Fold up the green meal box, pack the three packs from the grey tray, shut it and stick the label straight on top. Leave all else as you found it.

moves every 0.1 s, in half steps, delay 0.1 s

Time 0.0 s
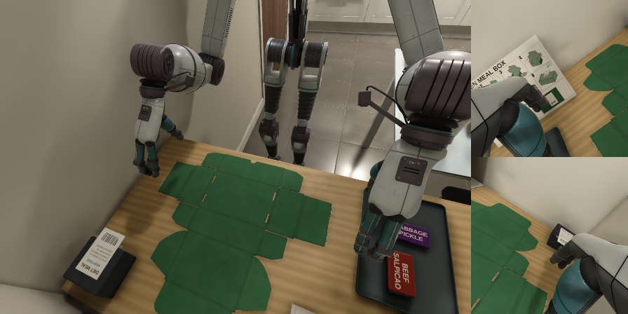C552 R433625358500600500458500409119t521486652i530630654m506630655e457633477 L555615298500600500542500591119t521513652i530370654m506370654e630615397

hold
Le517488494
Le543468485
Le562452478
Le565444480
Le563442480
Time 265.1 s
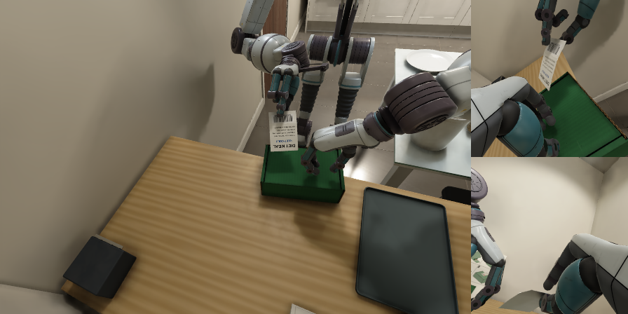C552 R519610374473552419465416458001t521539653i525566654m509554593e497636532 L549632342497600490598501480024t521464653i530420655m505419654e684567365

Rt501510497i502492497 L538504606490498501500
Rt500508498i501493498m500500496 L524506616490500501500
Rt500502500i500498500m500500496 L518508618488500501500
Rt500502500m500500496 L513524600490500503500e520522519
Rt500504499i500497499m500500496 L501552566
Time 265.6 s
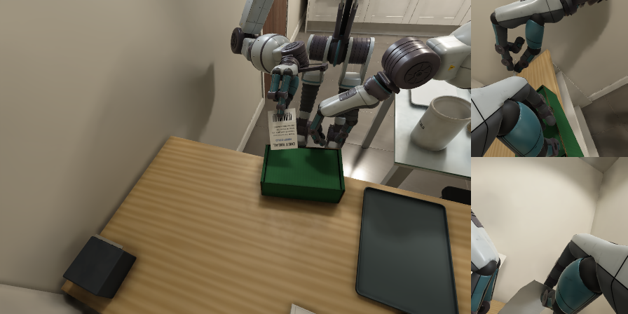C552 R519610374473552419465416458000t522544652i526561653m509553586e497636532 L556633369496598480598500482024t521464653i530420655m505419654e695570371

Rm500500496 L493574531
Ri501496499m500500496 L488578508500502500500
Rt501505499i501495499m500500496 L489562491
Rm500501497 L491536478
Rt501506499i501494498 L492512467500502500500
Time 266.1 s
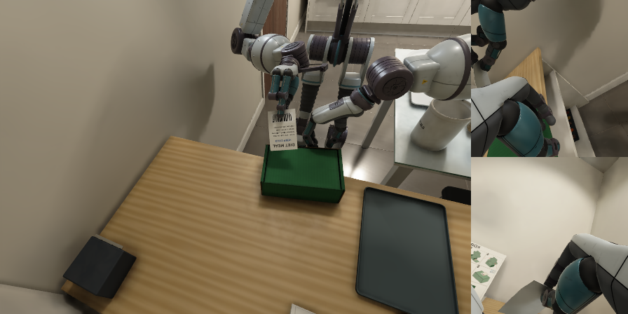C552 R519610374473552419465416458000t522544652i526561654m509554580e497636531 L554649371496598480598500481024t521464653i530420655m505419654e693578373

Rt501507498i501494498m500502499 L491504463500504500500
Rt501508498m500502499 L491502463500506500500
Ri501493498 L491502461500506500500
L491500463500506500500
Rt501509498i501492497 L491500463500506500500
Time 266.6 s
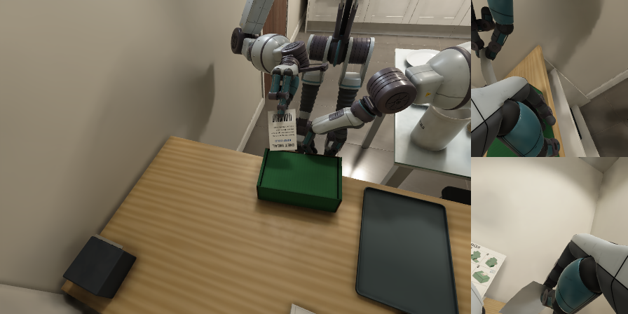C552 R519610374473552419465416458000t522544652i526560654m509556579e497636532 L552649362495598480597500476024t521464653i530420655m506420654e690575370

Rt501511497i501490496 L494500473
Rt501512497 L498500486
L499500496m501500500
hold
hold
hold
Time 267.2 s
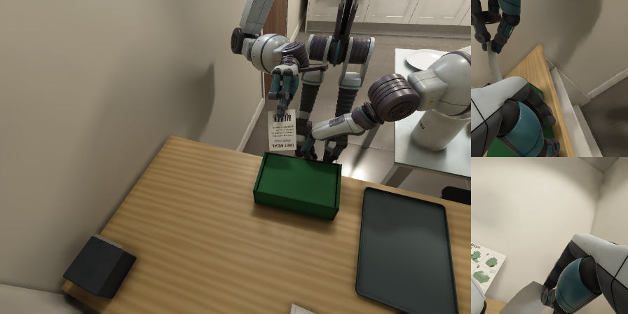C552 R519610374473552419465416458000t521545653i526561654m509556579e497636532 L551649358495598480597500475024t521464653i530420655m506420654e688574369

Lm499500500
L501500502
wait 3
R505504482499504502500 L506478507e507482496
R510508464499508502500 L513456509502502499500
R514510450499510502500 L523440493507504496500
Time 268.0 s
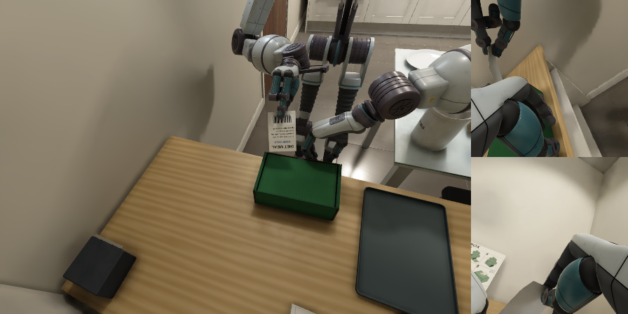C552 R519611371471551419465415460000t521545653i526561654m509556579e500638528 L552645359494598480597500474024t521464653i530420655m505420654e690572369

R514514450499510504500 L531444472516504489500
R512512449499508504500e536518446 L535444450523506485500
R510512449499508504500e532514447 L532448440526508484500
R510512449499508504500e534514444 L517460432521506487500
R512514449499510504500e539514447 L500474429512504492500
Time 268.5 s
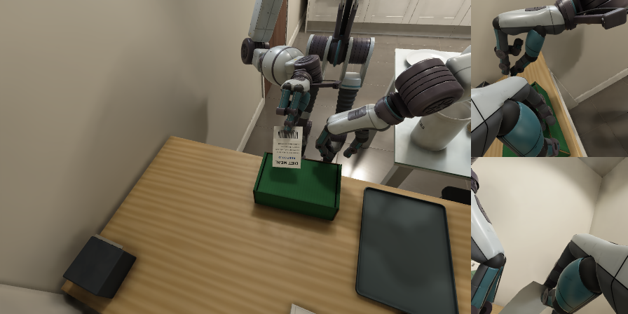C552 R522613358463549421465414463000t521545653i526561654m509556579e510643514 L559632349503600496595495469024t521464653i530420655m505420654e689562365

R512514449497510505500e538512445 L487488429
R512510450497510505500e537508447 L481488428502500499500
R514518454499508502500 L480494431
R513526459499506502500 L478494432
R507536475499504502500t503511497i502489496 L479494429
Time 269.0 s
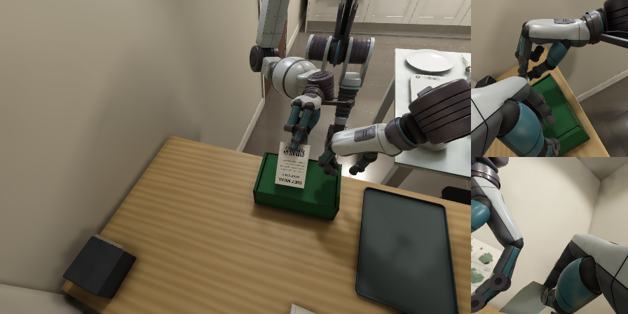C552 R525617346455546424465412467000t521545653i526561654m509556579e519645502 L555630332505600499595495468024t521464653i530420655m505420654e679562361

R503548497 L478496432
R504550513 L466494443e447494484
R506544521 L453494460
R506538521 L440494487498500499500
R503540518 L433500507
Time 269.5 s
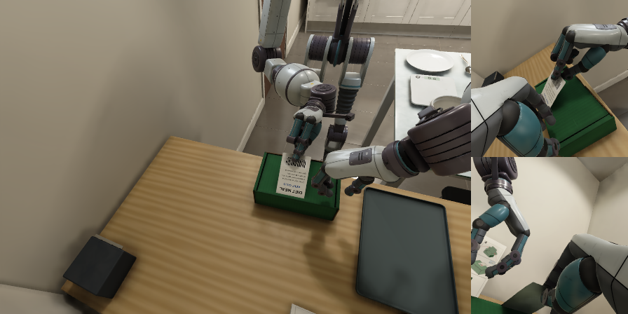C552 R526628348454546424466412468000t522545653i526560654m509556579e521646506 L546628319505600499595495468024t521464653i530420655m505420654e666562358

R505538515e494500516 L429500521
R503532512e493500512 L431498520
R502522508e498500507 L435498521
Re501500502 L443502519
L456512521
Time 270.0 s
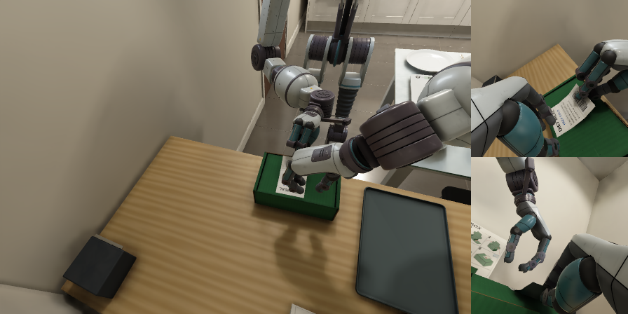C552 R527635351454545424466412468000t522545653i526560654m509556579e520646509 L529628324506600498595494468024t521464653i530420655m505420654e652562356

L470522526
L476532532
L478532532e486510502
L482528524
L487524514
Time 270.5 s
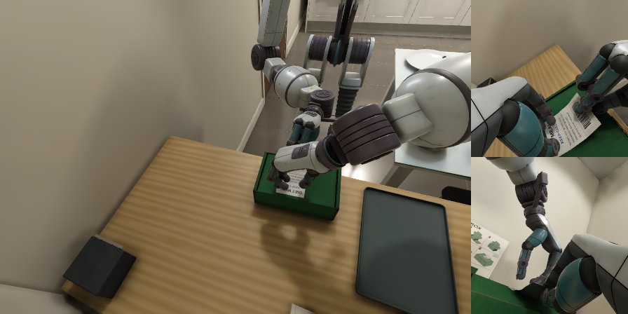C552 R527635350454546424466412468000t522545653i526560654m509556579e520646509 L523635331505600498595494468024t521464653i530420655m505420654e648565357

L495524506
L499524502
hold
L502508499499500498500
hold
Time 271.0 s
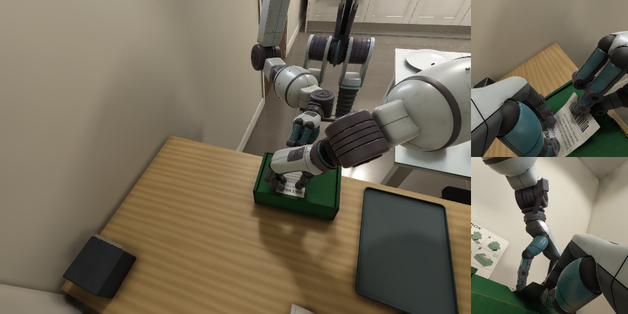C552 R527635351454546424466412468000t522545653i526560654m509556579e520646509 L522638332505600498595495469023t521464653i530421654m505420654e647567358

hold
Rt502509497i501493497 L502508499i499499500
Rt501503499i501498499 L502510499
Rt500499500i500501500
L502510499i500498501
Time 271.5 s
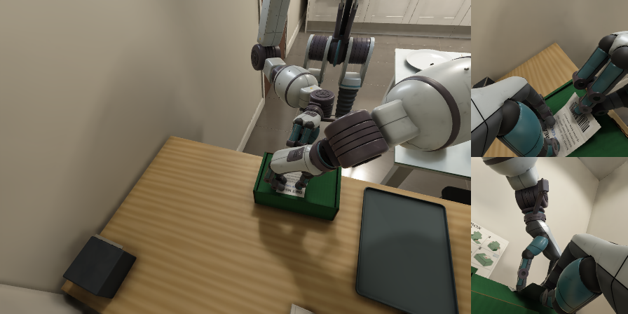C552 R527635351454546424466412468000t522543653i526559653m509556579e520646509 L522639332505600498595494469023t521464653i529421654m505420654e647567358

Ri499503501 Li500497501
Rt500500499
Rt501499500i499506502 Li500496501m501499501
Rt500494500i498512502m500499504
Rt501491500i498518502m500498509 Li501495501
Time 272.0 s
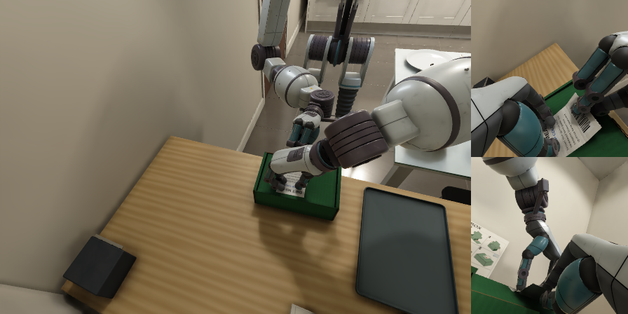C552 R527635351454546424466412468000t521540653i525563655m509556579e520646509 L522639332505600498595495469023t521464653i529421654m506420654e647567358

Rt501491499m500498509
Rt501493499i498512500m500499509
Ri499503499m500500503 Li500495502
R504500507i500499499m500500503 Lm499498501
R510500518t501496501m500500502 Li500494502
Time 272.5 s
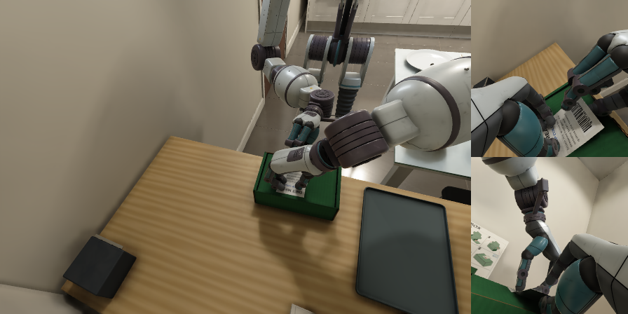C552 R527635351454546424466412468011t521534652i523577655m509554590e520646509 L522639332505600498595495469023t521464653i530421654m506420654e647567358

R512502528m500500503 Lm499498501
R512502532
R512500534t499498500
R512498532t498498500 Li500495501
R509500524
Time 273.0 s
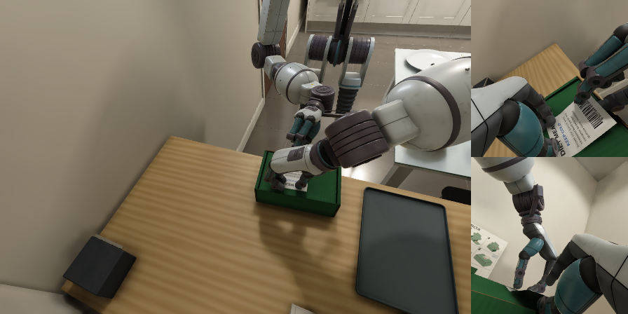C552 R529635357454546424466412468012t523533653i524576655m509554593e520646515 L522639332505600499595495468024t521464653i530420655m506419655e647567358

Rt497499501
hold
Rt497499501 Li499496501
hold
Rt498499500 Lm501500500
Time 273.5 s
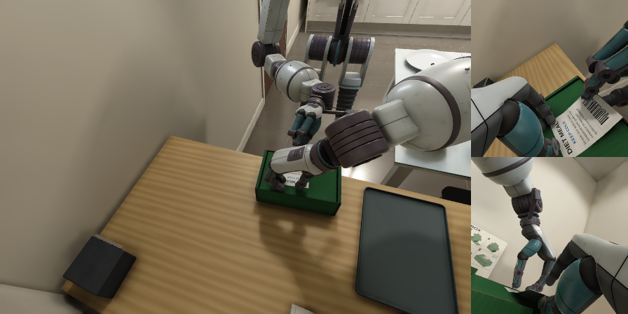C552 R530635359454546424466412468011t521534654i524576655m509554593e520646516 L522638332505600499595495468025t521464653i530419655m505419655e647567358

Li499497500
Rt500505500i500497500
Rt501507500i501495500
R499500496t501507500 Li500498501
Rt501507499i501495500
R499500498t500506499i500495500 Lm499500500
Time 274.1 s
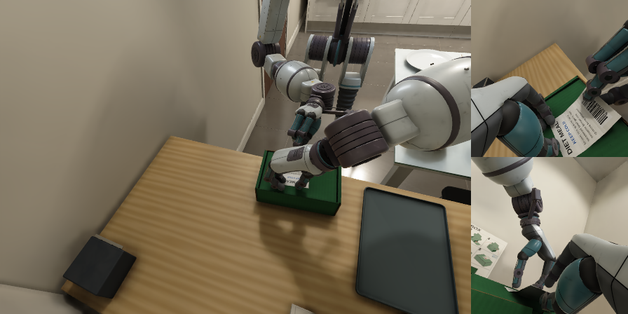C552 R530634359454546424466412468001t521541654i525571655m509554593e520646516 L522639332505600498595495468024t521464653i530419655m506419654e647567358

Rt500505500i500495500 Li500498501
Rt500504500i500495500 Lm499500500
Rt500504500
Rt500505500 Li500498501
hold
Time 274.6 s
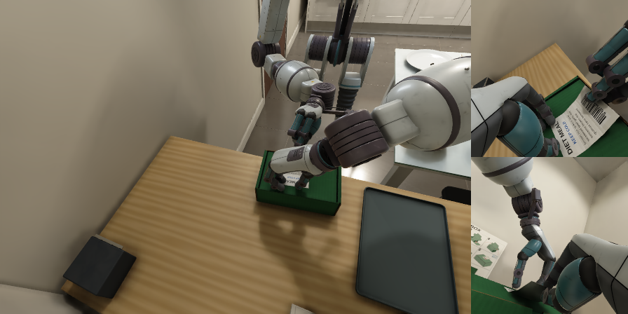C552 R530634359454546424466412468000t522547653i525566656m509554593e520646516 L522638332505600499595495468024t521464653i530419655m505420654e647567358

Rt500502499i501496499 Li500499500
Rt500504498i501492498m500500497
Rt500505497i501491497m500499496
Rt500508498
Rt501508498i501493498m500500496
